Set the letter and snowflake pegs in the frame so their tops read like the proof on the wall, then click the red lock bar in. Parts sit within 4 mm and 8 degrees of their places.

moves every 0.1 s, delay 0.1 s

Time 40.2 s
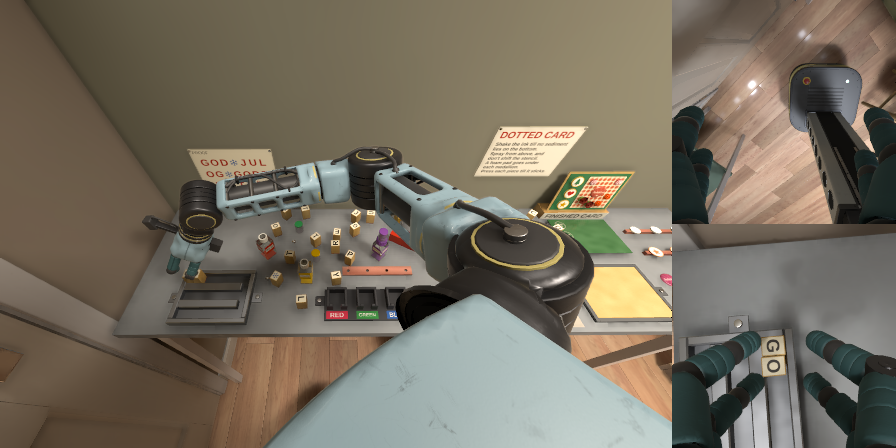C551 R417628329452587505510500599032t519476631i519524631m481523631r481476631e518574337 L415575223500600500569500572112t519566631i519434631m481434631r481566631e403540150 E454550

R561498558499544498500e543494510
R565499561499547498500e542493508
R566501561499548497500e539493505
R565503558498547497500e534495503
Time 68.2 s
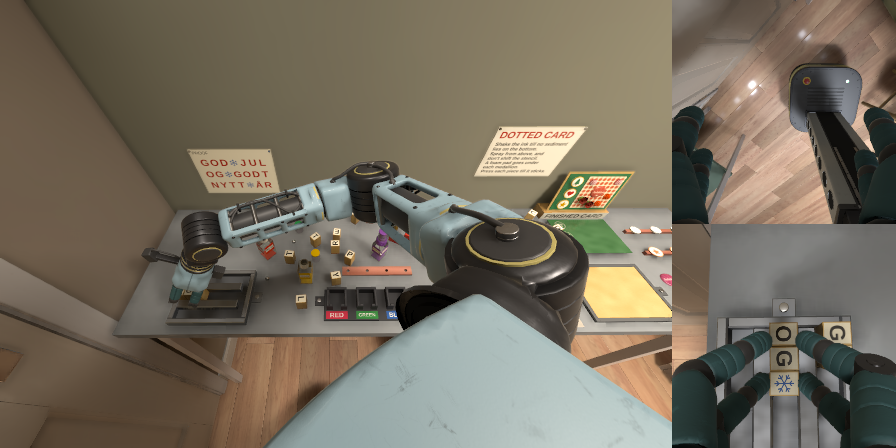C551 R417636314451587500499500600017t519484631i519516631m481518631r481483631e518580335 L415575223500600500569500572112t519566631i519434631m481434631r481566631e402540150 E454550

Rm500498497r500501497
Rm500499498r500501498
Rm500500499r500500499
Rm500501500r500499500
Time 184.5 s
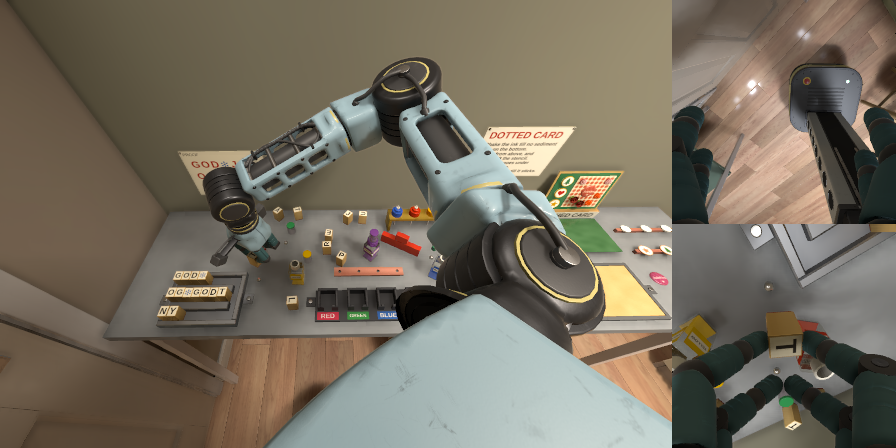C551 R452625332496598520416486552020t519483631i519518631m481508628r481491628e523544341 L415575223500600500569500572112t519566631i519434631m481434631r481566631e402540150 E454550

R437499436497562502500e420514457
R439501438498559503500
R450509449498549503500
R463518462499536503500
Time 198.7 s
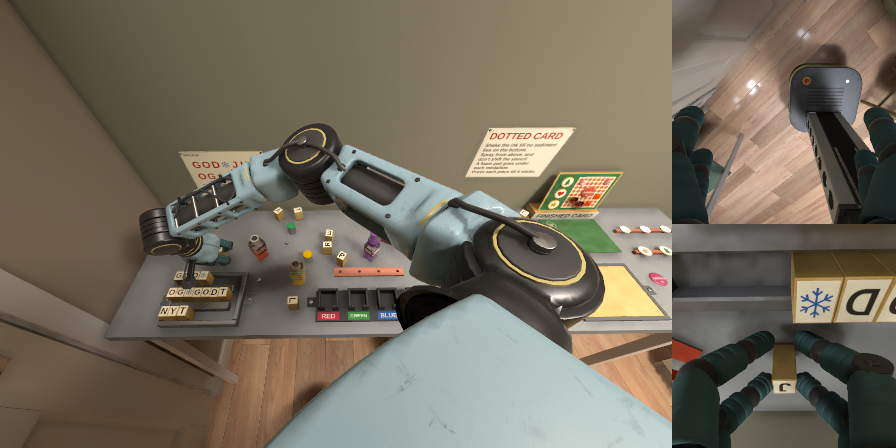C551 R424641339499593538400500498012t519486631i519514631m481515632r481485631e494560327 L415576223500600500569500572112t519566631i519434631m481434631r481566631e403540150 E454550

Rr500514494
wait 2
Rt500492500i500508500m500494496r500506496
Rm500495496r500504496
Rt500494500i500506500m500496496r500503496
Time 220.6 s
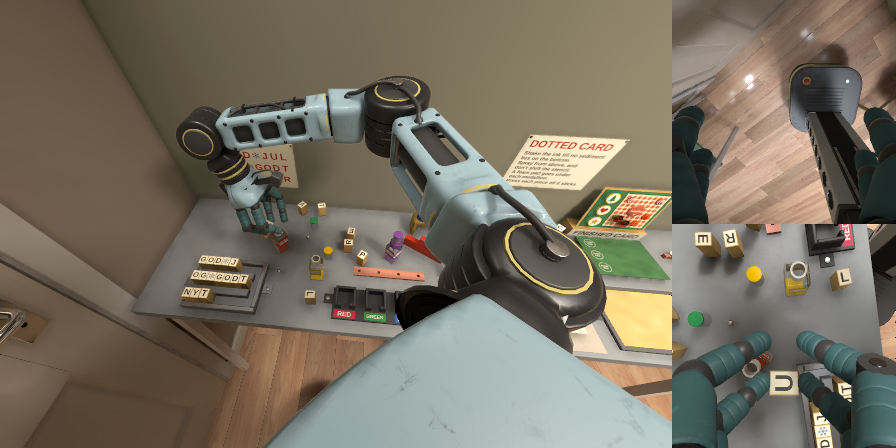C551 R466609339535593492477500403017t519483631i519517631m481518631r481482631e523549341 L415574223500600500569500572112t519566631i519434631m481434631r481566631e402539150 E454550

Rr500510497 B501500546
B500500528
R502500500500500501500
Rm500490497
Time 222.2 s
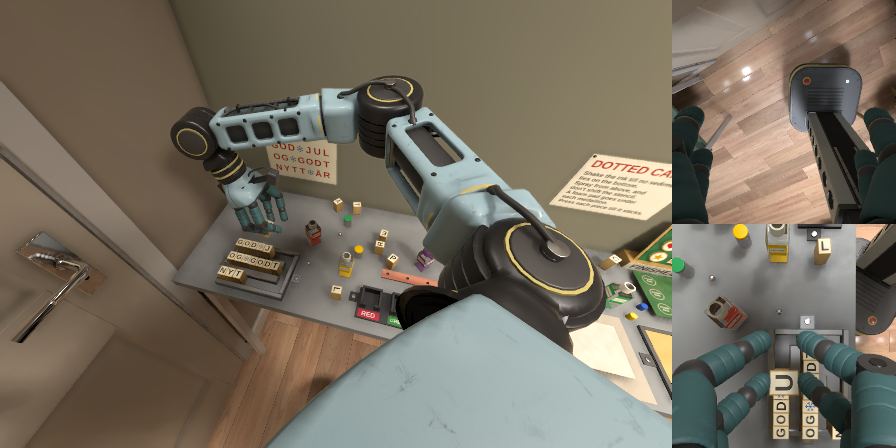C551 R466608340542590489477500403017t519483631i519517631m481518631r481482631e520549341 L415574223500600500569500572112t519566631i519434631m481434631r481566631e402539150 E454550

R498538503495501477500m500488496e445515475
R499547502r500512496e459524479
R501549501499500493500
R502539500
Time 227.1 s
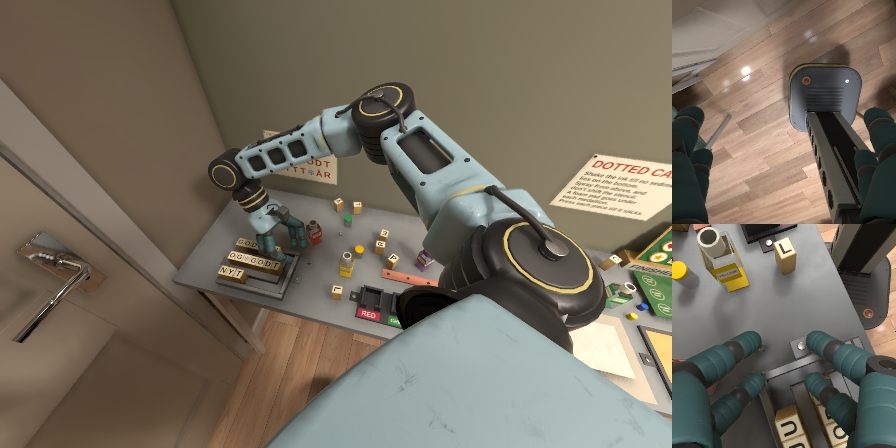C551 R476627332540587470437503423032t519476631i519524631m481524631r481477631e520552341 L415574223500600500569500572112t519566631i519434631m481434631r481566631e403539150 E454550

R557500449518567512500e619498488 Le500498501
R552504450519565509500
R546506454517559505500
R534508465513546503500
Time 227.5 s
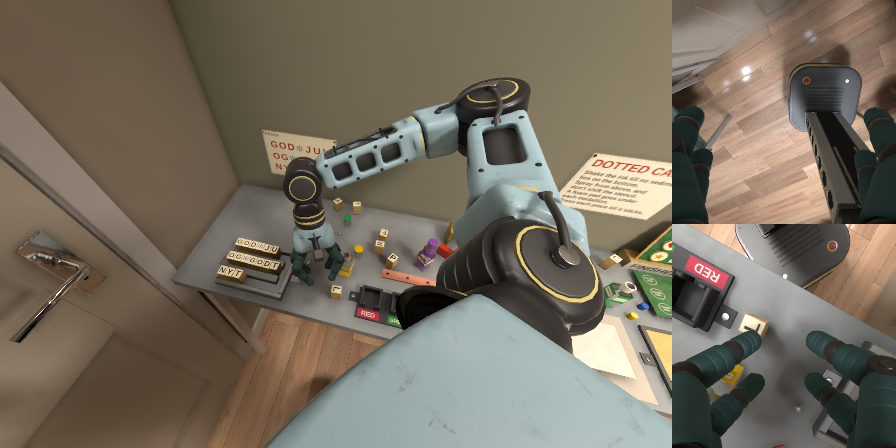C551 R493627318506596474401502483032t519476631i519524631m481524631r481477631e558549341 L415574223500600500569500572112t519566631i519434631m481434631r481566631e402539150 E454550

R522508477508531501500
R511506488
R505504495502507500500
hold
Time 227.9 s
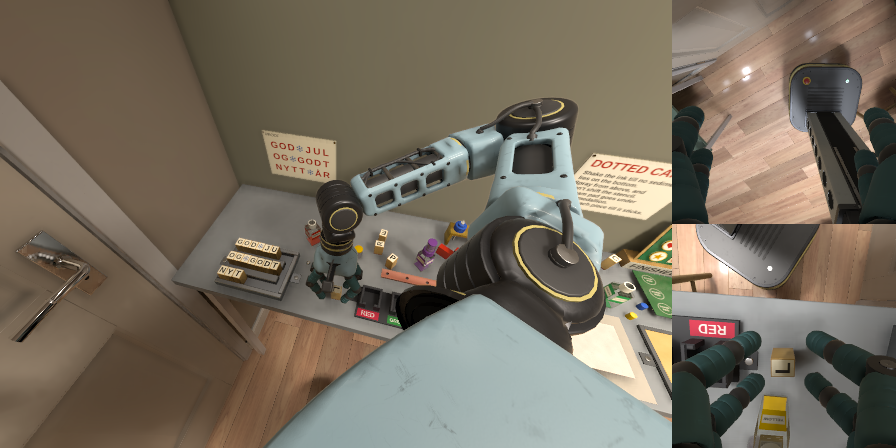C551 R500630311497598483401500517032t519476631i519524631m481524631r481477631e573553335 L414574223500600500569500572112t519566631i519434631m481434631r481566631e402539151 E454550

hold
R501499499500500500500
hold
R500501499
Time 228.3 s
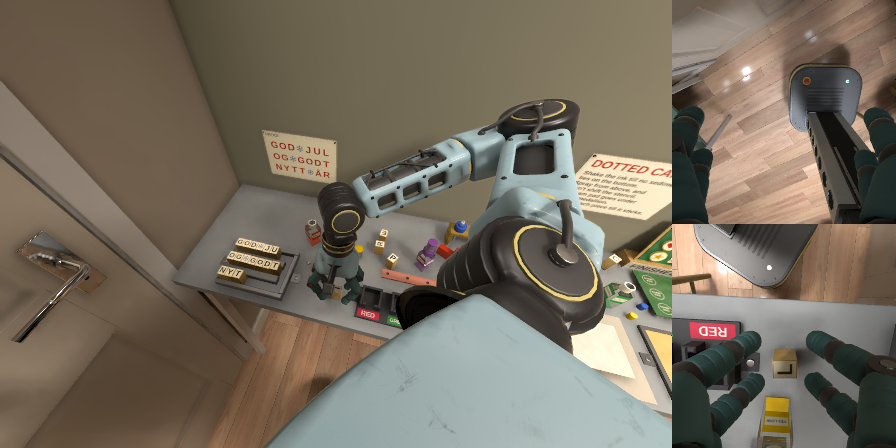C551 R500630311497599483402500518032t519476631i519524631m481524631r481477631e573553334 L414574223500600500569500572112t519566631i519434631m481434631r481566631e402539150 E454550

R500504499
R501510499
R501516499
R501519499
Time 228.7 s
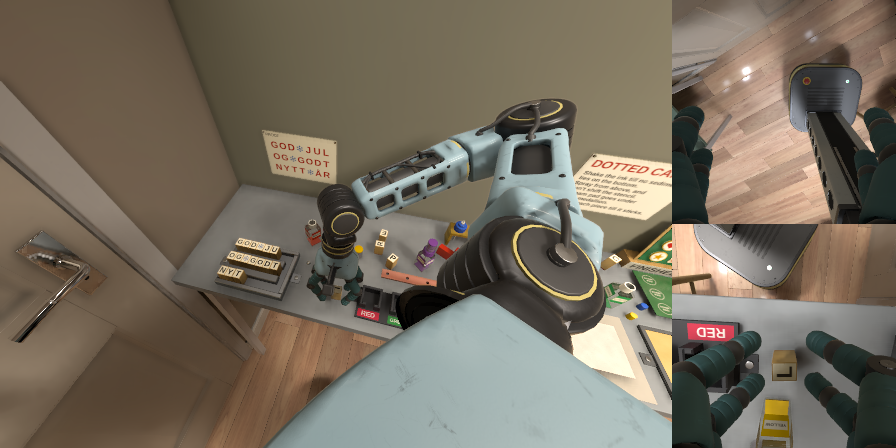C551 R500632311497599483402500518032t519476631i519524631m481524631r481477631e573553335 L414574223500600500569500572112t519566631i519434631m481434631r481566631e402539150 E454550

R501516499
R501511499
R501505499500500500500
hold
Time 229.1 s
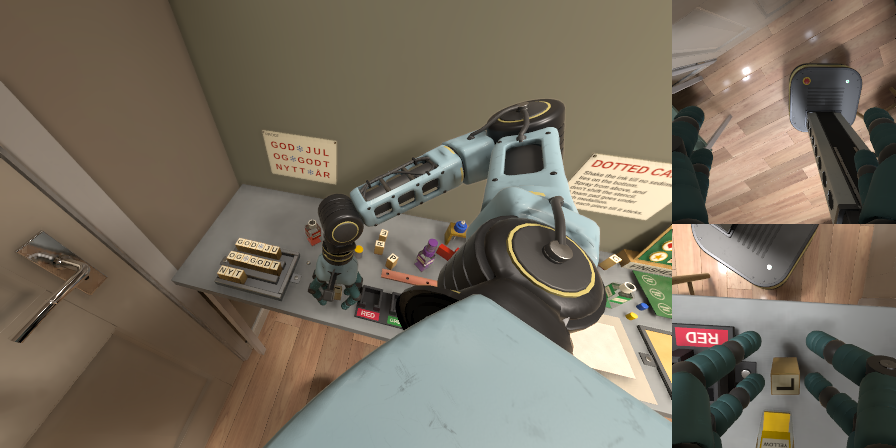C551 R500637311497599483402500518032t519476631i519524631m481524631r481477631e571554336 L414574223500600500569500572112t519566631i519434631m481434631r481566631e402539150 E454550

hold
R500500500
hold
Rt500505500i500496500m500495500r500504500
hold
Rt500505500i500496500m500495500r500504500
Rt500504500i500496500m500495500r500504500
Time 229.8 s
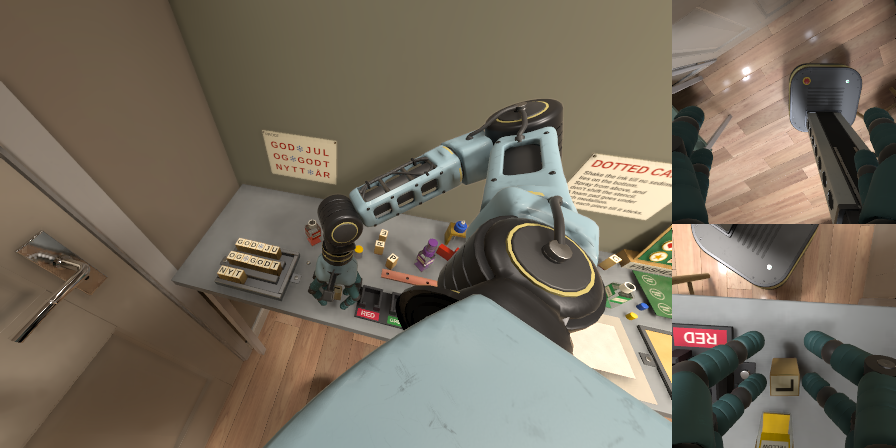C551 R500637311497598483402500518026t519480631i519521631m481521631r481479631e571554336 L414574223500600500569500572112t519566631i519434631m481434631r481566631e402539150 E454550

Rt500501500i500499500m500499500r500500501
Rt500503499i500495499m500494498r500505499
Rt500505498i500492497m500490497r500509497
Rt500505498i500492497
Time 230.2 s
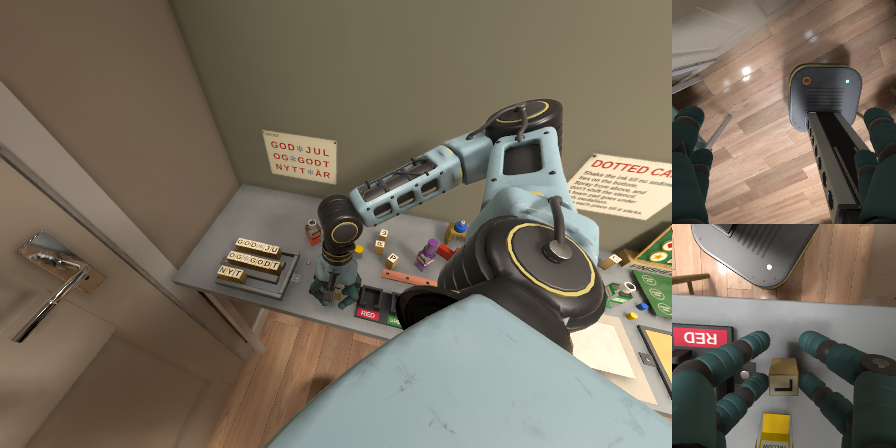C551 R500637311497598483402500518020t519483631i519518631m481518631r481481631e571554336 L414574223500600500569500572112t519566631i519434631m481434631r481566631e402539150 E454550

Rt500505499i500493498m500490497r500510497
hold
R501499499i500498500
R500494500500498500500t500495502i500506503m500499500r500502500
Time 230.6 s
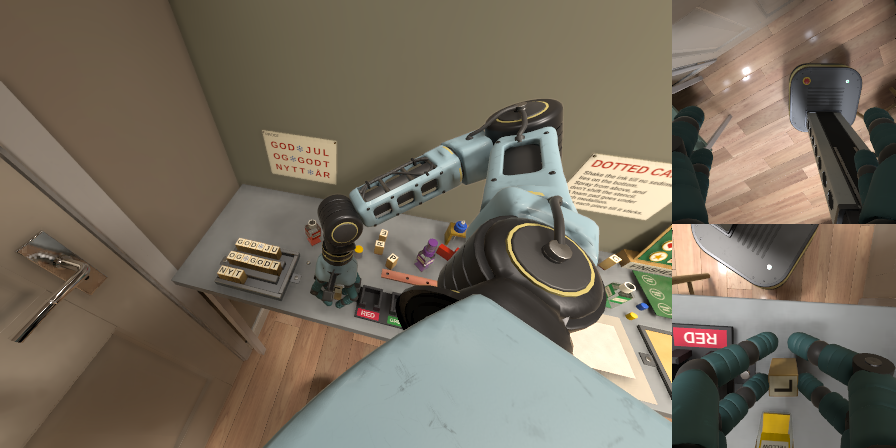C551 R500637311497598483402500518005t519489629i519510628m481517631r481482631e571554336 L414574223500600500569500572112t519566631i519434631m481434631r481566631e402539150 E454550

R497488502500494500500r500503500
R488476511501481500500
R479468520502465500500r500505500
R468469530502449500500m500497500
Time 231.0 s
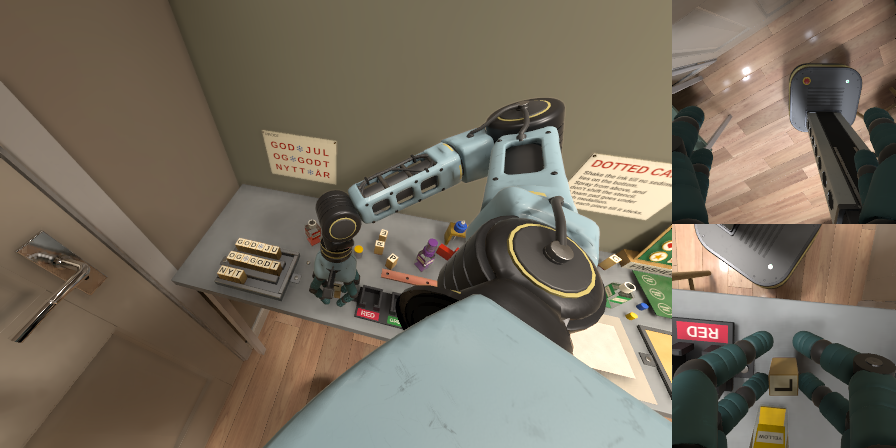C551 R499634312498598483401500512014t519484631i519515631m481518631r481481631e570553336 L414574223500600500569500572112t519566631i519434631m481434631r481566631e402539150 E454550

R462477536502439500500m500496500r500505499
R457488541502433501500r500505499
R456495543502431502500m500495499
R456503543502432503500m500494498r500506498e447495509
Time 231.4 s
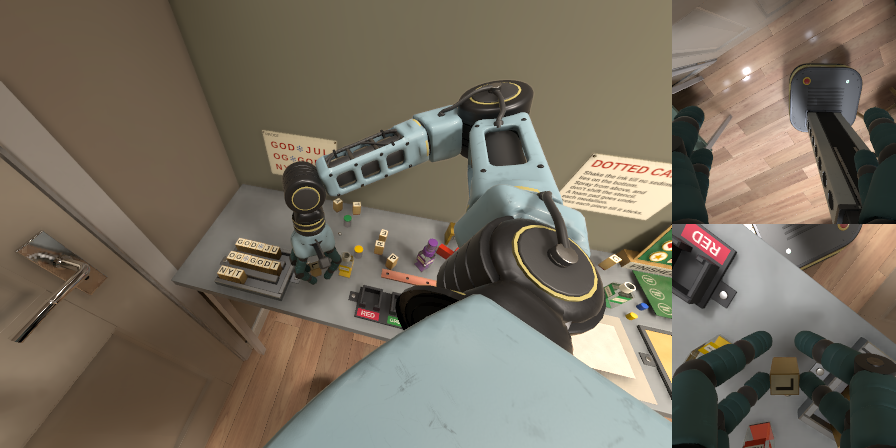C551 R488626322507599487411500454015t519484631i519516631m481519632r481482632e557549341 L414574223500600500569500572112t519566631i519434631m481434631r481566631e402539150 E454550

R459509541502437503500
R468513533502451503500
R479513522502467502500m500493498r500506498
R490510512
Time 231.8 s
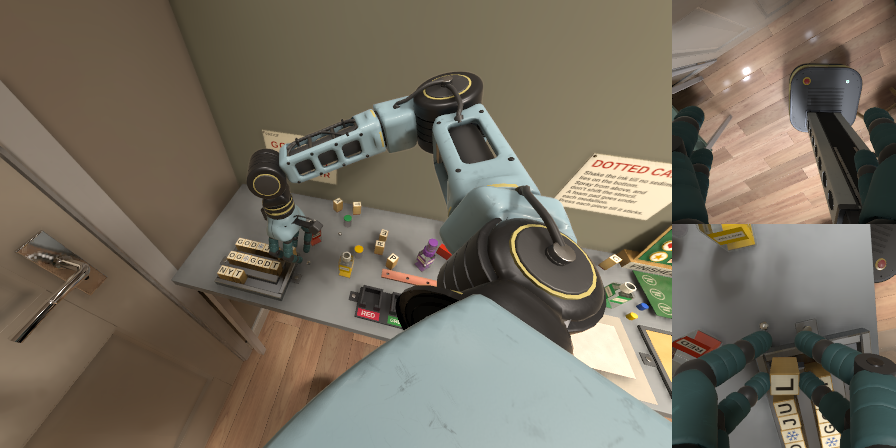C551 R475628335512599494461499408016t519484631i519516631m481518632r481482632e541549344 L415574223500600500569500572112t519566631i519434631m481434631r481566631e402539150 E454550

Rm500492497r500507497
hold
hold
Rm500492497r500508497
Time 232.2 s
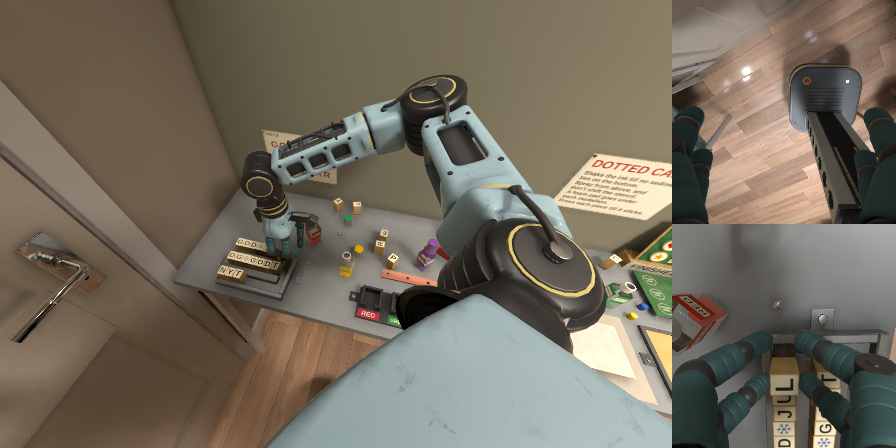C551 R472631339511599497475500403016t519484631i519516631m481518632r481482631e538550344 L415574223500600500569500572112t519566631i519434631m481434631r481566631e402539150 E454550

hold
Rm500491497
R500500499r500509497
R500502499
R500506500m500490497
R500510500
R500513500r500510497
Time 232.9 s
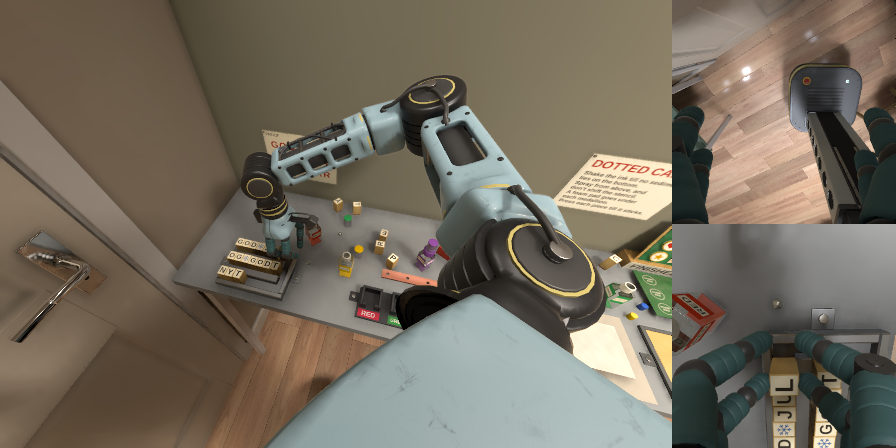C551 R472631339511599497475500403016t519484631i519516631m481518631r481482631e538550344 L415574223500600500569500572112t519566631i519434631m481434631r481566631e402539150 E454550

R499513500m500490496
R497510501m500489496
R496506501r500511497
R496502501
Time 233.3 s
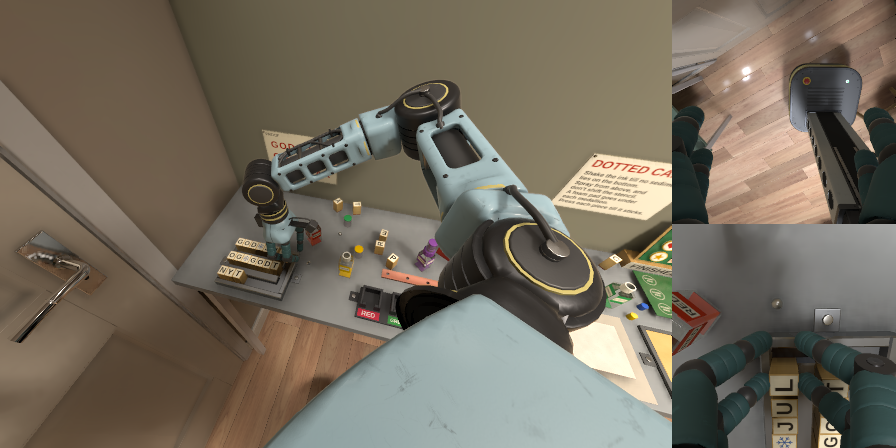C551 R471635339511599497475500403016t519484631i519516631m481517631r481482631e536552344 L415574223500600500569500572112t519566631i519434631m481434631r481566631e402539150 E454550

R497500500
Rm500489496r500512496
hold
Rm500488496
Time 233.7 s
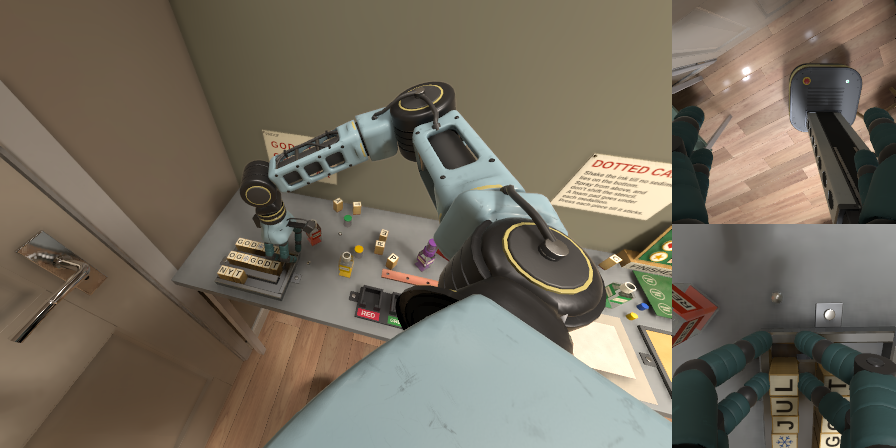C551 R470636339511599497475500403016t519484631i519516631m481517631r481482632e535552344 L415574223500600500569500572112t519566631i519434631m481434631r481566631e402539150 E454550

Rr500513495
hold
Rt500494500i500507500m500494497r500507496
Rt500492500i500508500m500497497r500504496
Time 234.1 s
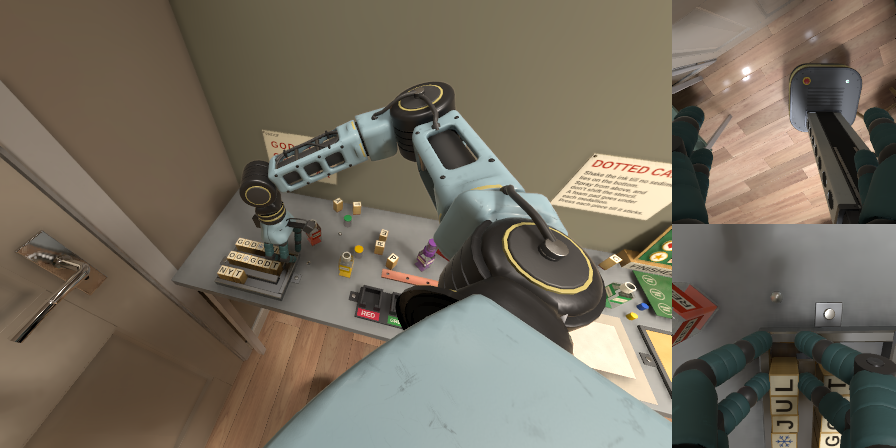C551 R470636339511599497475500403016t519484631i519516631m481517631r481483631e535552344 L415574223500600500569500572112t519566631i519434631m481434631r481566631e402539150 E454550

Ri500507500m500498497r500503497
Rm500498498r500502498
Rm500499499r500501499
Rm500500499r500499499
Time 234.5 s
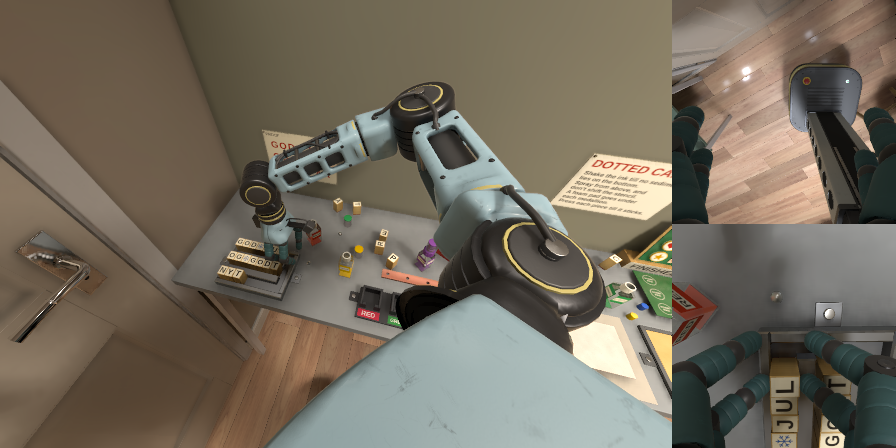C551 R470636339511599497475500403031t519476631i519523631m481519630r481482629e535552344 L415574223500600500569500572112t519566631i519434631m481434631r481566631e402539150 E454550

Rr500499500
Rm500501500r500498500
Rm500502501r500498501
R501499500m500503502r500497502
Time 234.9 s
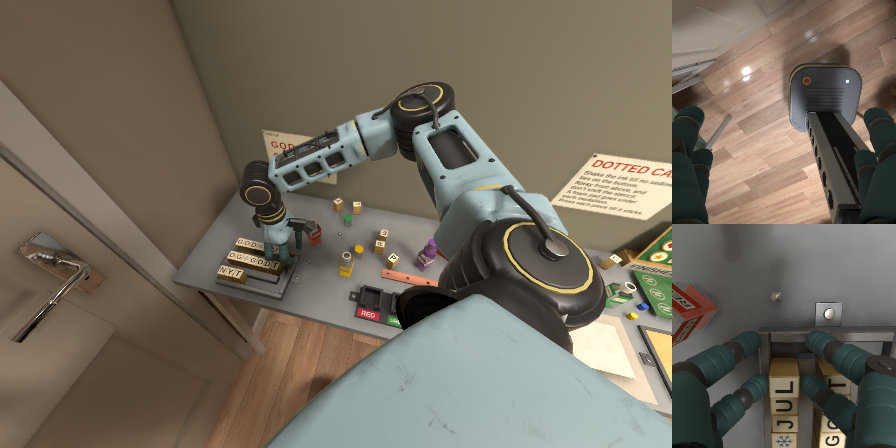C551 R470636339511599497475500403032t519476631i519524631m481520629r481480629e535552344 L415574223500600500569500572112t519566631i519434631m481434631r481566631e402539150 E454550

Rm500504502r500496502
R501498500m500503501
R501498500
R501495500
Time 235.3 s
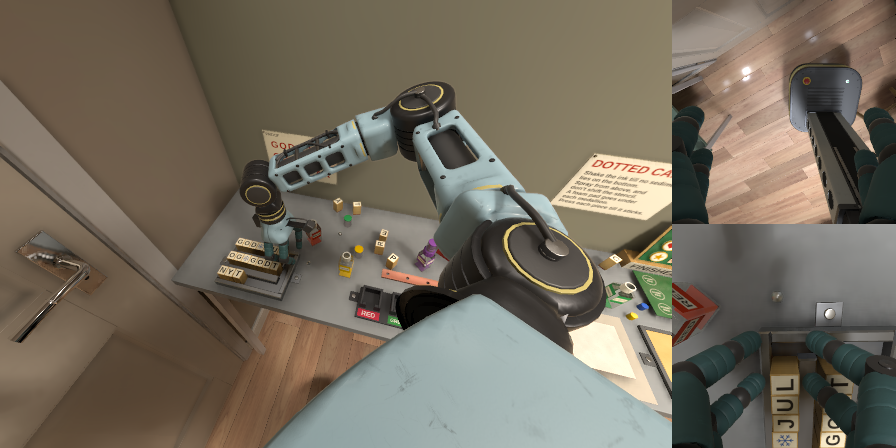C551 R470636339511599497475500403032t519476631i519524631m481523631r481477631e535552344 L415574223500600500569500572112t519566631i519434631m481434631r481566631e402539150 E454550

R501490500500499500500
R502476500500498499500
R505463503500495498500e506483500
R514458513499485491500
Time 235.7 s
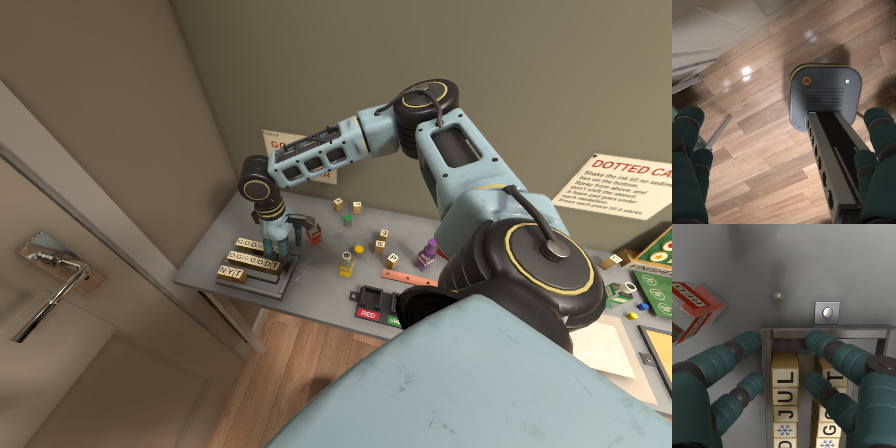C551 R470632339512599497476500403032t519476631i519524631m481524631r481476631e536551344 L415574223500600500569500572112t519566631i519434631m481434631r481566631e402539150 E454550

R524462525498473484500
R534474537500460475500
R542484544503451470500
R546491547508445467500e491490498
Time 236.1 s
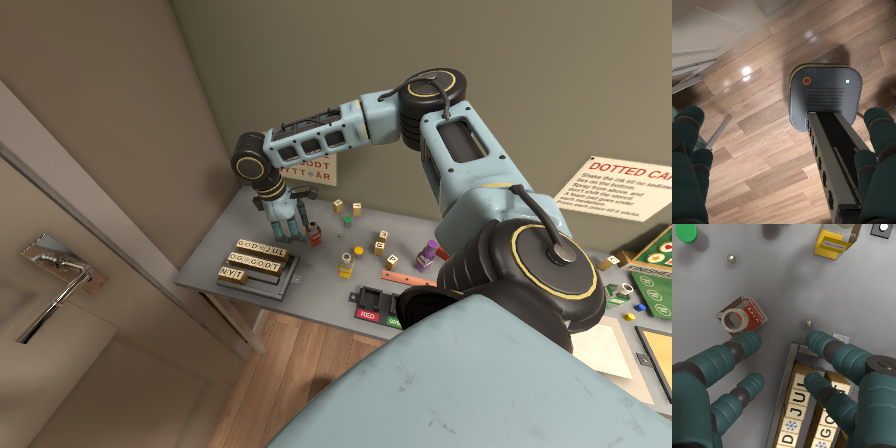C551 R478622348528596503506501400032t519476631i519524631m481524631r481476631e536547344 L415575223500600500569500572112t519566631i519434631m481434631r481566631e402540150 E454550

R548495548513443466500e498489498
R549496546518442468500
R550497545523441470500e531502500
R551500543527441475500e556517498
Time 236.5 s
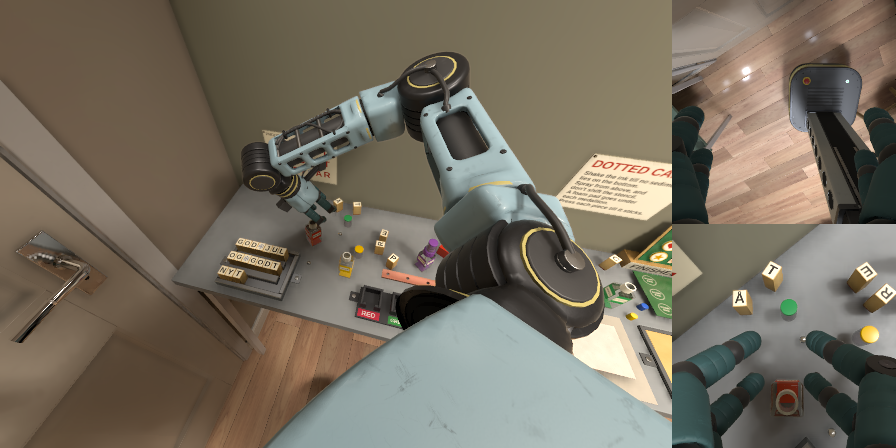C551 R493619364546579539563502422032t519476631i519524631m481524631r481476631e536543343 L415574223500600500569500572112t519566631i519434631m481434631r481566631e403539150 E454550

R551505541530442480500e579534491
R549516537532444486500e593543478 Le500499501
R546525531531449491500e591542467
R537526521525460494500e569530468
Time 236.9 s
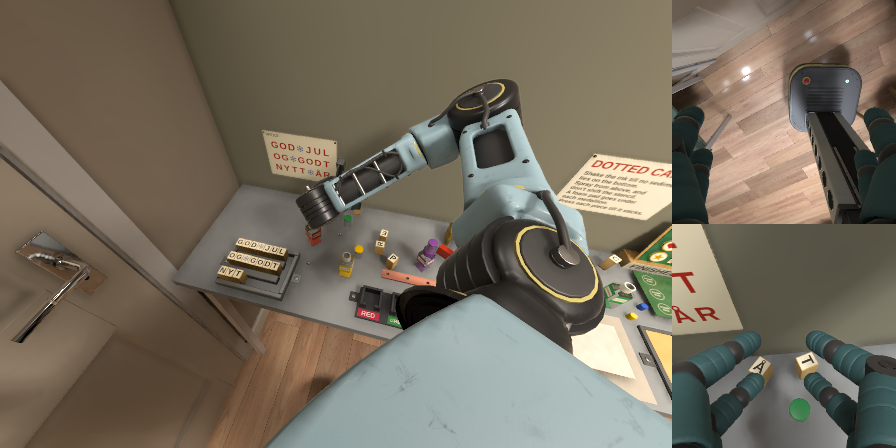C551 R508621379521552583597502474032t519476631i519524631m481524631r481476631e557550341 L415574223500600500569500572112t519566631i519434631m481434631r481566631e402539150 E454550

R526522511517472496500e544517476
R514514504
R506508501504492499500
hold
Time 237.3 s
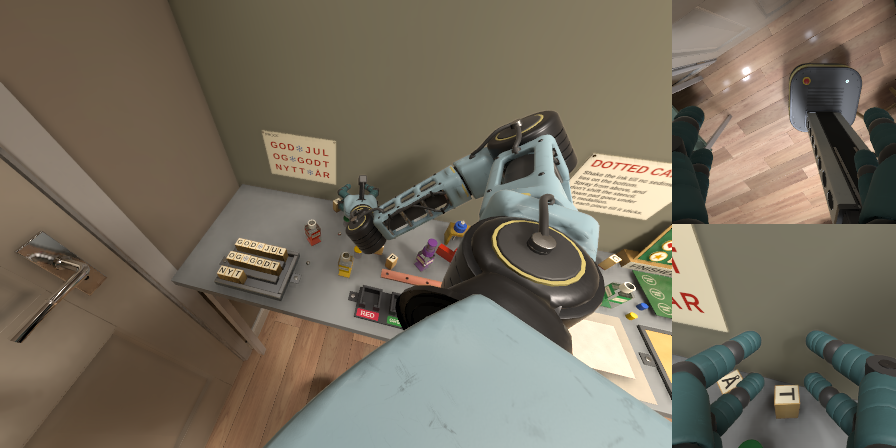C551 R515627384497535594600500504032t519476631i519524631m481524631r481476631e574558333 L414574223500600500569500572112t519566631i519434631m481434631r481566631e402539150 E454550

hold
hold
R501499499
R501500499t500503499i500496499m500497499r500504499
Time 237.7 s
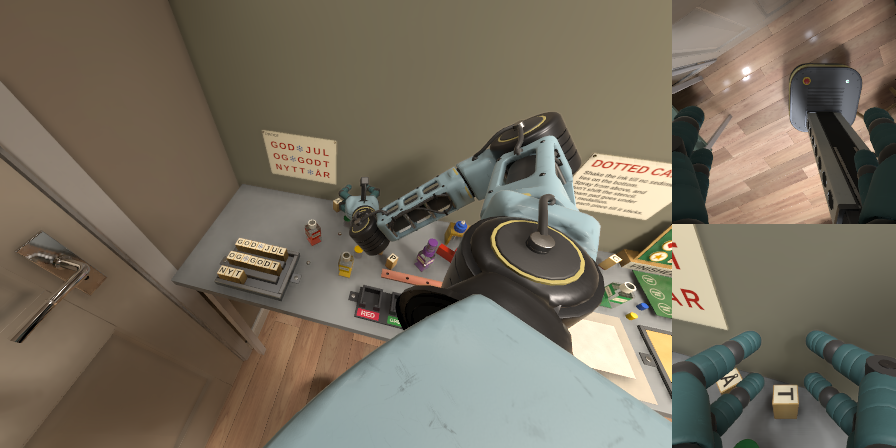C551 R515628384495534594600500506032t519476631i519524631m481524631r481476631e575558333 L414574223500600500569500572112t519566631i519434631m481434631r481566631e402539150 E454550

R500503499t500506499i500491498m500491498r500509498
R500509499t500502499i500497499m500497499r500503499
R500516499t500504499i500494498m500493498r500507498e490507505
R501518499t500498501i500504501m500503501r500497501e491509504
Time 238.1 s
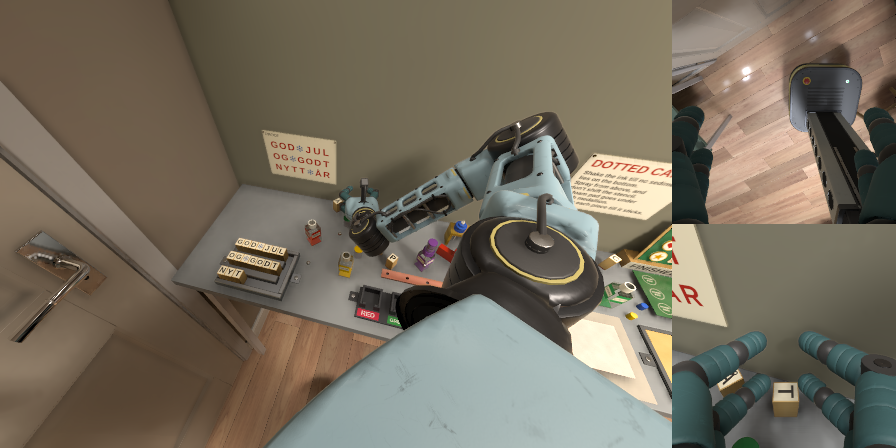C551 R515629384495534594600500506023t519480630i519518630m481519630r481481630e575558333 L414574223500600500569500572112t519566631i519434631m481434631r481566631e402539150 E454550

R501516499e494510502
R501511499
Ri500502501
hold
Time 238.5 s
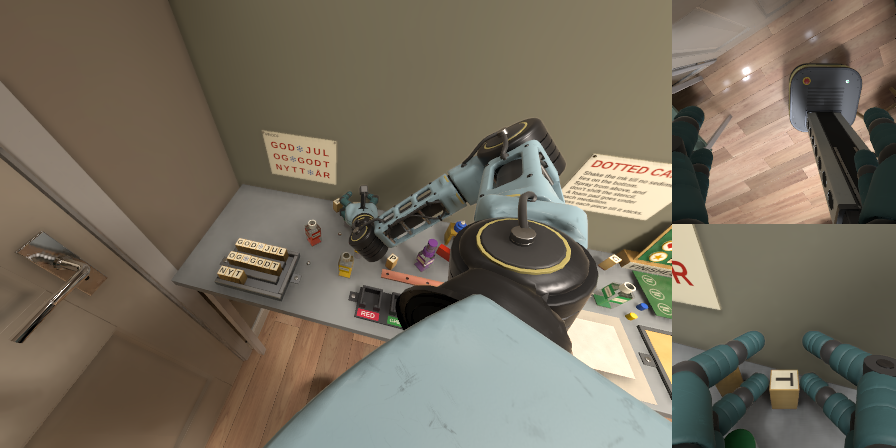C551 R515634384495534594600500506027t519478631i519521631m481521631r481479631e572561334 L414574223500600500569500572112t519566631i519434631m481434631r481566631e402539150 E454550

Rr500499500
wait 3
Rt500505500i500495500m500496500r500505500
hold
Rt500505500i500495500m500496500
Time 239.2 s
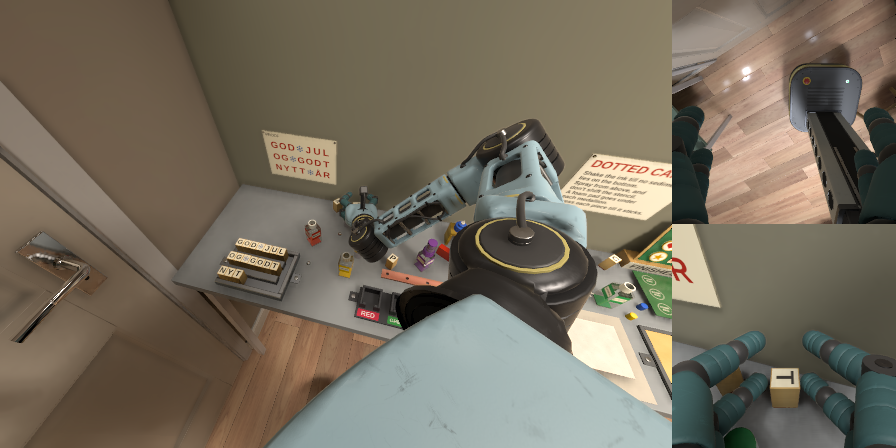C551 R515635384495534594600500506023t519480631i519520631m481520631r481480631e572562334 L414574223500600500569500572112t519566631i519434631m481434631r481566631e402539150 E454550

Rt500502499i500498499r500502499
Rt500504499i500494498m500493498r500507498
R501495499t500504498i500492497m500491497r500509497
R500488499t500505498i500491497m500490497r500511497
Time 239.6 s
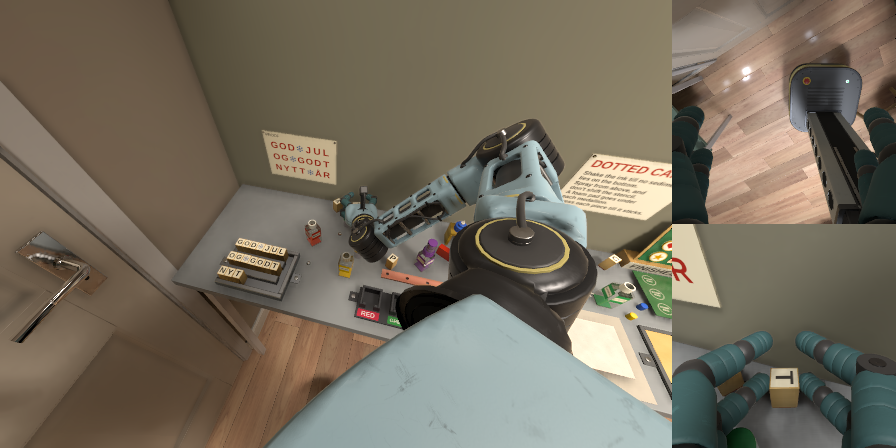C551 R515635384495535594600500506014t519485630i519515630m481518631r481482631e572562334 L414574223500600500569500572112t519566631i519434631m481434631r481566631e402539150 E454550

R499472498501501501500i500494498m500490497
R497458494501503501500t500496501i500505502m500498500r500502500
R489453481501509501500t500495502m500497500
R481458468500514500500i500507503r500502500
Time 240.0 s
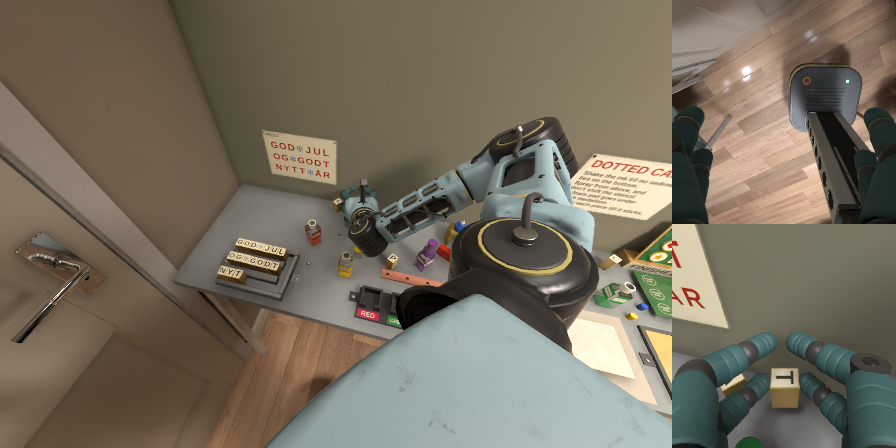C551 R515626383496534594600500504008t519486630i519511629m481519631r481482631e575560332 L414574223500600500569500572112t519566631i519434631m481434631r481566631e402539150 E454550

R479472466500515500500m500496500r500503500
R482485472500513499500m500495500
R487494479500510499500m500495499r500504499
R490498482500508499500r500505499
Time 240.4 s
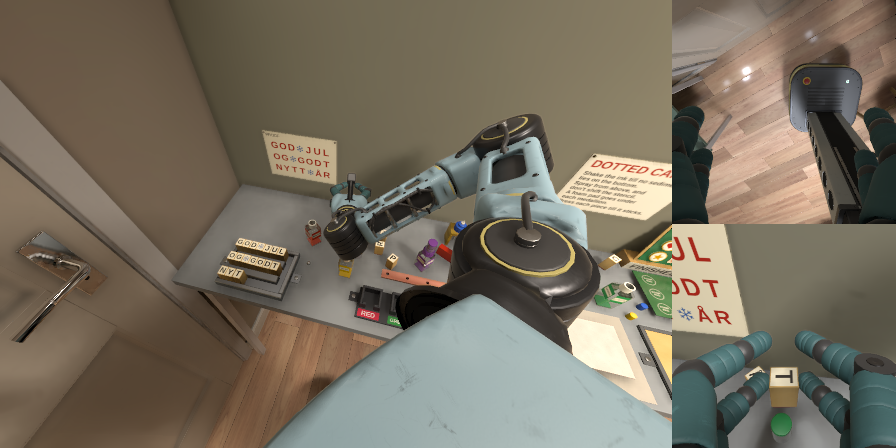C551 R509617373510534593599500489016t519484631i519516631m481518632r481481632e570560336 L414574223500600500569500572112t519566631i519434631m481434631r481566631e402539150 E454550

R491499483500508500500m500495498
R491500483500507500500r500506498e472504510
R490500484500507500500m500494498e470504509
R483505479498505501500r500507498e457492513
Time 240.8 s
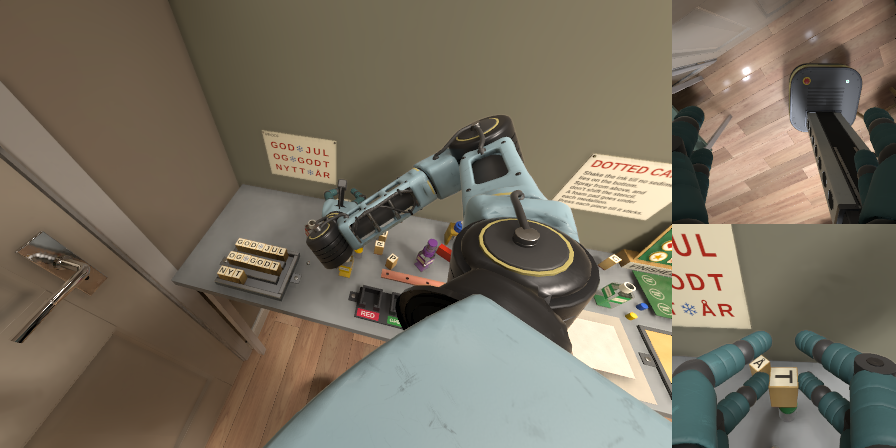C551 R506617368518535592598500481016t519484631i519516631m481518632r481482632e561562339 L414574223500600500569500572112t519566631i519434631m481434631r481566631e402539150 E454550

R480508476496505501500r500507498e431464517
R485499476500511500500m500493498e407444512 Le500500499
R482493466502521498500r500508497e384441498
R475489453504530498500e380456481
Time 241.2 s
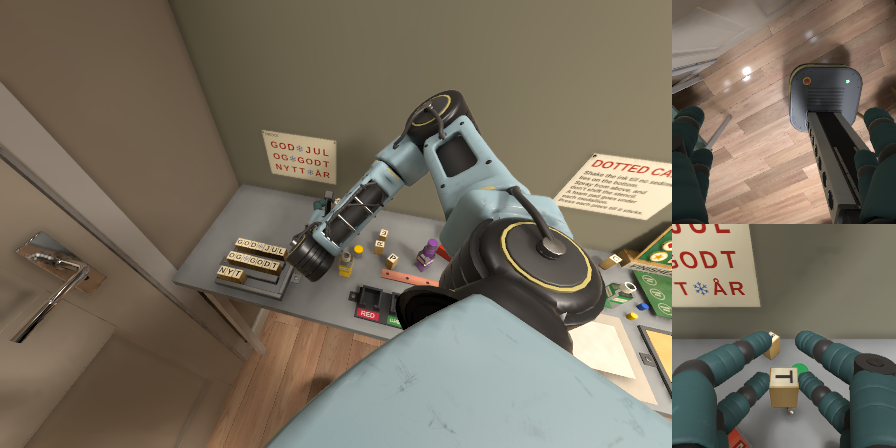C551 R500619360523537590597500475016t519484631i519516631m481518632r481482632e543555343 L414574223500600500569500572112t519566631i519434631m481434631r481566631e402539150 E454550

R464492437502534498500m500492497r500508497e382475464
R457497428501535499500r500508497e396493454
R454504424500535500500e413503449
R455516424499535501500r500509497e426518446
